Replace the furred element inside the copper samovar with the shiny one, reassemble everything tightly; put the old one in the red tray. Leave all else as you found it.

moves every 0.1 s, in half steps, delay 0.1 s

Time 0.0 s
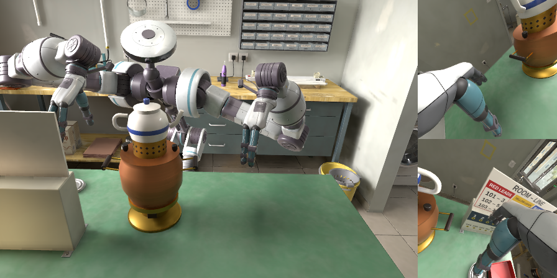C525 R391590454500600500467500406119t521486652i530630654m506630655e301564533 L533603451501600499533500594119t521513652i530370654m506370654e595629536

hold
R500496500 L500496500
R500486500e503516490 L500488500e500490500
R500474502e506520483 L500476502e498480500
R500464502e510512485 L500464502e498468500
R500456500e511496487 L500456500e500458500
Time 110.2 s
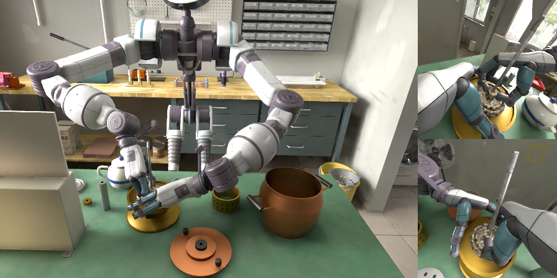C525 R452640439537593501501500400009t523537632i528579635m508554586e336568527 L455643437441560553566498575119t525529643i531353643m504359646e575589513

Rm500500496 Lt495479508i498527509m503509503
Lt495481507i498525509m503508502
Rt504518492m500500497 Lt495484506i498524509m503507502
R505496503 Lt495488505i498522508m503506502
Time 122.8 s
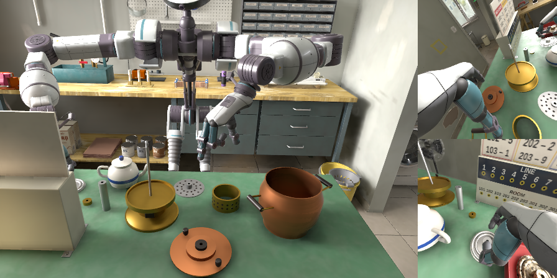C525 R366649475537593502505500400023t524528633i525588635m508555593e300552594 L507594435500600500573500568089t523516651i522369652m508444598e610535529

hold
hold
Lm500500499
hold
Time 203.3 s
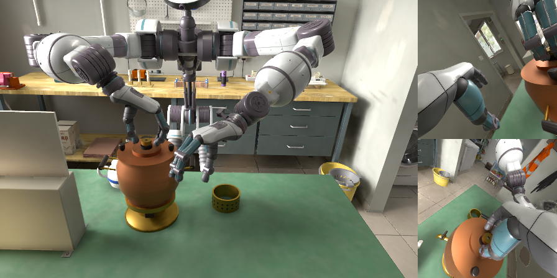C525 R451591440501600499600499510045t521525653i530591654m506590655e347540516 L488597404465587464560550562100t521502653i529382655m506382655e594524517

R498502500500410502500
R500500498500410502500e589502447
R500500498501410504500
R500500498501412504500e595490454
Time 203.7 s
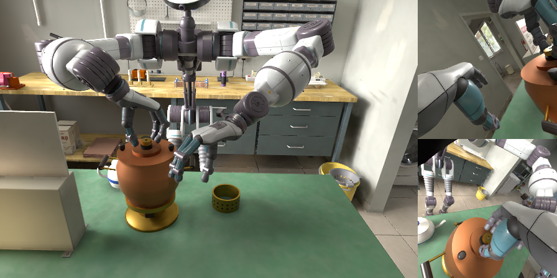C525 R450591440502600499575499566045t521525653i530591654m506590655e361543506 L488597404465587464560550562100t521502653i529382655m506382655e594524517

R500504498501412504500
R499498496501416504500e582464469
R500500498501444504500
hold
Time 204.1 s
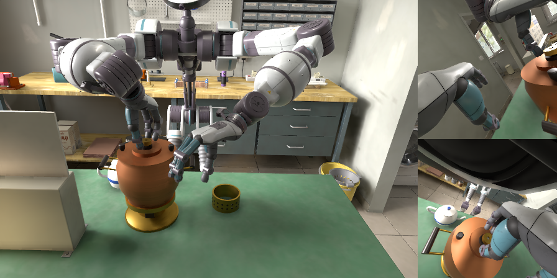C525 R450591440502600501525499597045t521525653i530591654m506590655e378541499 L488598404465587464560550562100t521502653i529382655m506382655e594524517

hold
hold
hold
hold
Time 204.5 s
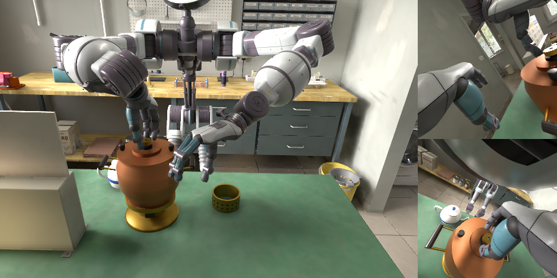C525 R449591440501600501521499598045t521525653i530591654m506590655e381538498 L488597404465587464560550562100t521502653i529382655m506382655e594524517

Rt500503500i500497500m500496500
Rt500505500i500496500m500495500
Ri500496500m500495500
Rt500504500i500496500m500495500
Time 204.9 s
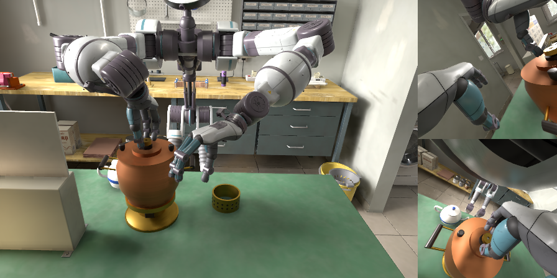C525 R450591440500600500521499598038t521529653i530588654m506586655e381538498 L488598404465587464560550562100t521502653i529382655m506382655e594524517

Rt500504500i500496500m500495500
Rt500504500i500496500m500495500
Rt500504500i500496500m500495500
Rt500501500i500496500m500495500
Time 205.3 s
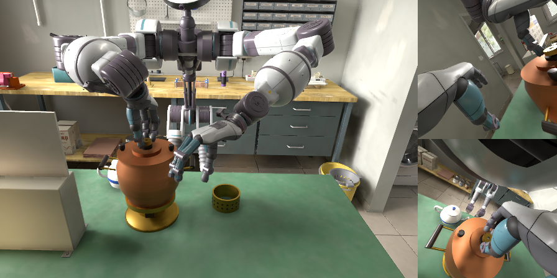C525 R450591440500600500521499598029t522533653i530583654m506580655e381538498 L488597404465587464560550562100t521502653i529382655m506382655e594524517

Rt500499500i500496500m500495500
Ri500496500m500500499
Ri500496500
Ri500496500
Rt500504500i500499500m500499500
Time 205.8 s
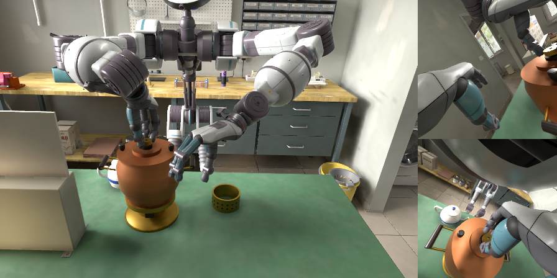C525 R450591440500600500521500598026t522532653i530578655m506579654e381538498 L488597404465587464560550562100t521502653i529382655m506382655e594524517

Rt500508499i499497499m500497500
Rt500509498i499496498
Rt500509498i500495498m500497499
R500500500500510500500t501509497i500494498m500496498e493492504
R502500502500530500500t501510498i500493499m500495499
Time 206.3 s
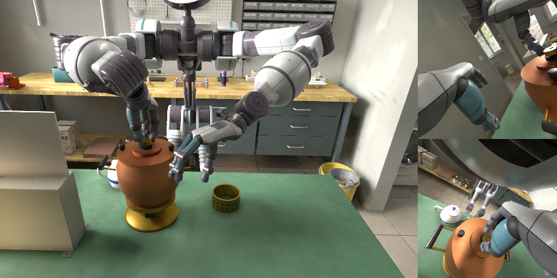C525 R449591440500600500521499598023t522534653i530577654m506578655e381538498 L488598404465587464560550562100t521502653i529382655m506382655e594524517

R500498502500558500500
R500500502500584500500t500510498e424504529
R500500502500598500500t499511498i499493498
R500500502500604498500t500512497i499492497m501496498e396496551
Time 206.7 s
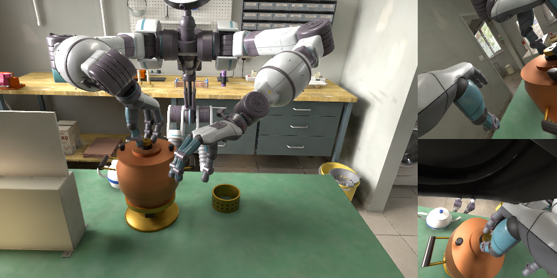C525 R450591440499600500555500584022t522534653i530577655m505577655e372538501 L488598404465587464560550562100t521502653i529382655m506382655e594524517

R502500500499606496500t500514497m501495498
R502500500497606496500t501514496i500491497e400482563
R500500498497602496500
R502500498497596496500e429464555
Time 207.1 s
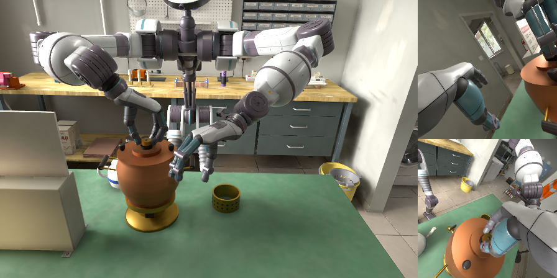C525 R451591441499600501597501526022t522535653i530577654m506577655e353536512 L488597404465587464560550562100t521502653i529382655m506382655e594524517

R502500498499590496500
R500498498500580498500e461448540
R500498498498572498500
R500500498498568500500
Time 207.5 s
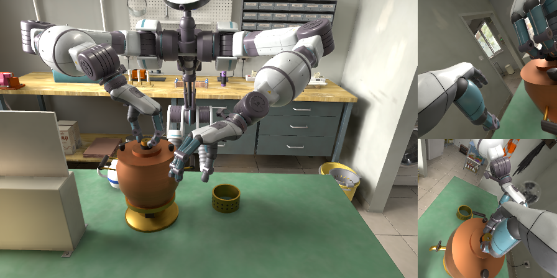C525 R451591441500600501593501464022t522535653i530577654m506577655e342528521 L488597404465587464560550562100t521502653i529382655m506382655e594524517

R500500498498566500500e497444517
R500500498498566500500
R498500498498566500500e506480499
R498500498500572500500e505528487 Le500502500
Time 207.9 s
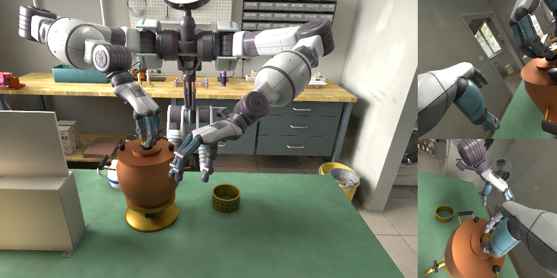C525 R452591440500600501567500425022t522535653i530577654m506577655e341517524 L488597404465587464560550562100t521502653i529382655m506382655e594524517

R497500496500578502500e511562473
R497500496498572502500t501513497m500493497e516564470
R497500496498542502500
R498500498498516502500
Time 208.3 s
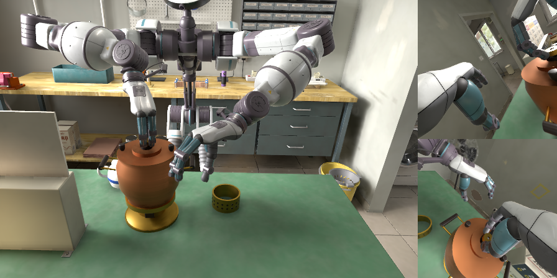C525 R452591440501600500522500402022t521535653i530576654m506578655e343526520 L488597404465587464560550562100t521502653i529382655m506382655e594524517

hold
hold
hold
hold
